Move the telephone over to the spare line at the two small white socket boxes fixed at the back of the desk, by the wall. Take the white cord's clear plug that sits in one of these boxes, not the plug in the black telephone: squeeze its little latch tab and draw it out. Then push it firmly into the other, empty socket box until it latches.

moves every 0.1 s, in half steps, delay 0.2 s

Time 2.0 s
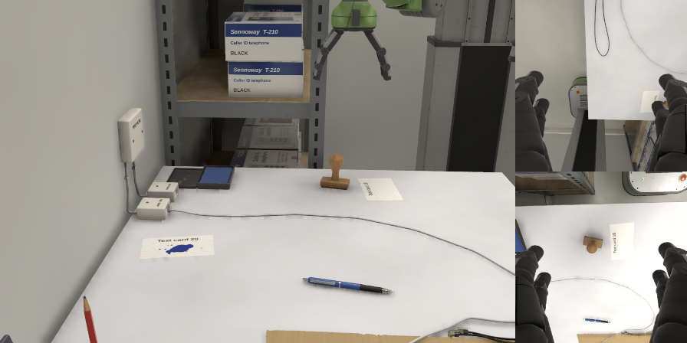C520 R551559564500600500600500492126t518426647i518574647m482574647r482426647e600524617 L623537484500600500400500508126t518574647i518426647m482426647r482574647e662494548

R502498502 L504498504
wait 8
R498498500500498502500
R477494488504486504500t500506500i500494500m500494500r500506500 L502494502
R454488475505472508500t500512500i500489500m500489500r500511500 L502492502
R440484468507468513500i500489500m500489500r500511500 L502492502
R440486468507466513500t500509499i500489499m500489499r500511499 L504492502
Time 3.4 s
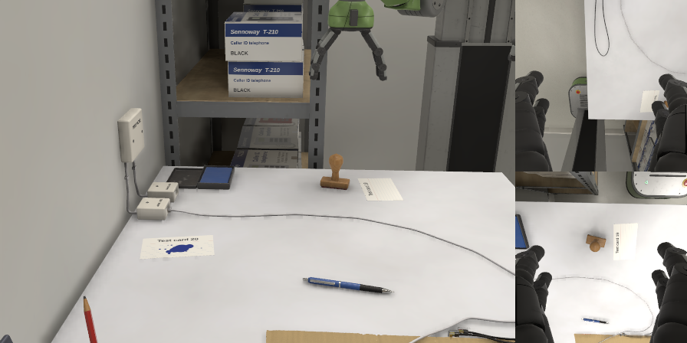C520 R547558562498600502600502500125t518429647i518570647m482570647r482430647e599523615 L622537484500600500400500508126t518574647i518426647m482426647r482574647e662493547

R440486468507466513500t500506500i500489500m500489500r500511500 L504490502
R440484470507466513500t500505500i500489500m500489500r500511500 L504490504
R442484470507466513500t500506500i500488500m500488500r500512500 L504490504
R440484470507466514500t500507500i500489499m500489499r500511499 L504490504
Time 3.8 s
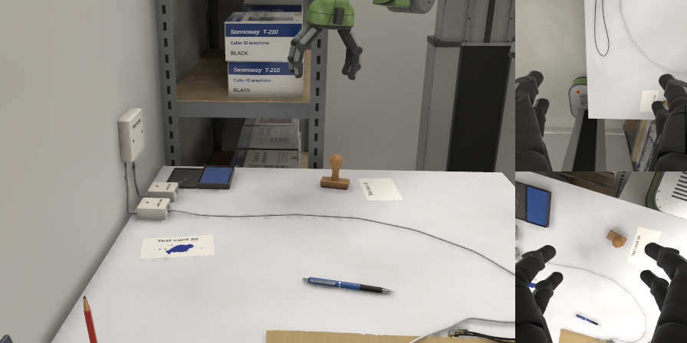C520 R533556555489599506596509525099t518441647i518556647m482556647r482444647e590520606 L622535484500600500400500508126t518574647i518426647m482426647r482574647e662493547

R440486470507466514500t500508500i500489494m500489494r500511494 L504490504
R442486468507466513500t500508500i500488489m500488489r500512489 L504490504
R440486470507466513500t500508498i500487485m500487485r500513485 L504492504
R440486470507464513500t500509495i500489489m500489489r500511489 L504492504
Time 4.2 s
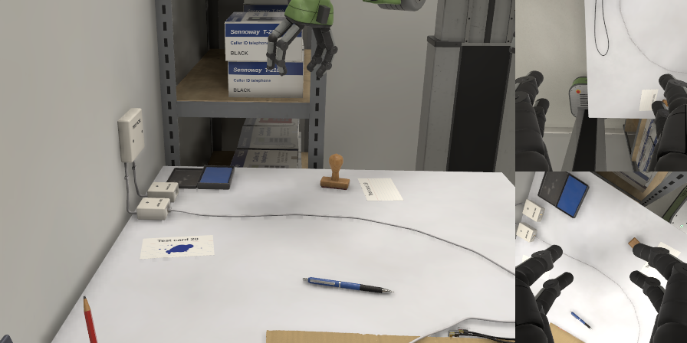C520 R519553548479597508586515549076t518450647i518542644m482542644r482458644e583518598 L622534484500600500400500508126t518574647i518426647m482426647r482574647e662492547

R440486470507464514500t500509492i500490494m500490494r500510494 L504490504
R440484470505466514500t500510488i500490498m500490498r500510498 L504490504
R440484470505466512500t500511488i500488499m500488499r500512499 L504490504
R440486470507466513500t500510492i500495500m500495500r500505500 L504490504
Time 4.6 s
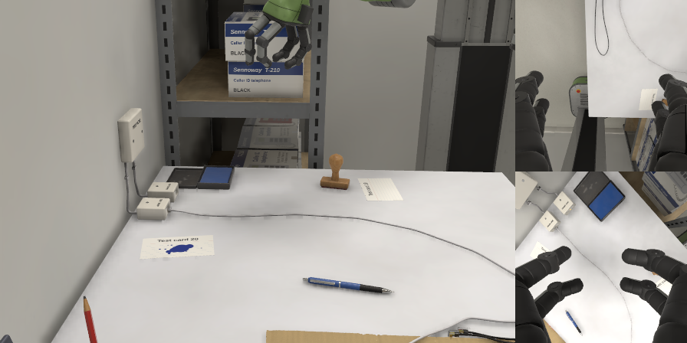C520 R505550541468595508569517570050t518461641i518528631m482528631r482472631e576516591 L622532484500600500400500508126t518574647i518426647m482426647r482574647e662491547

R440486470507466513500t500508497i500495500m500495500r500505500 L504490504
R440486470507466513500t500506499i500497500m500497500r500503500 L504490504
R440486472505466514500t500505500 L504490504
R442486472505464514500t500507500 L504490504
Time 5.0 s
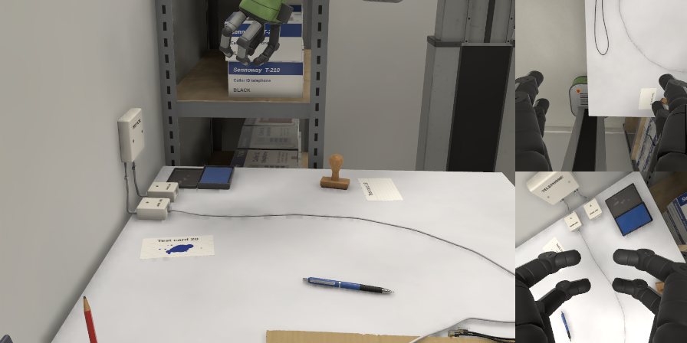C520 R491548534460591504548517586030t518473631i518520631m482520631r482480631e569512585 L622531484500600500400500508126t518574647i518426647m482426647r482574647e662490547

R442486472507464513500t500506500 L506490504
R440484470507466513500t500506500 L506490504
R440484470505466512500t500502498i500495498m500495498r500505498 L504492504
R444486472505468512500t500501500i500500501m500500501r500500501 L504492504
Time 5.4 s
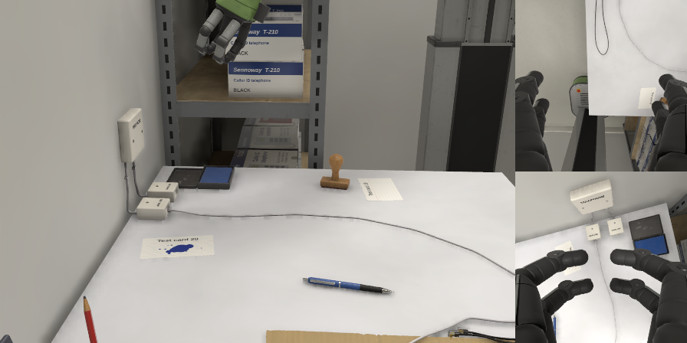C520 R478545527452588498522514596021t518481631i518517630m482517630r482483630e563509581 L622529484500600500400500508126t518574647i518426647m482426647r482574647e662489547

R467492486503480508500i500501500m500501500r500499500 L504494504
R490496497500492504500
Rt500501500
hold
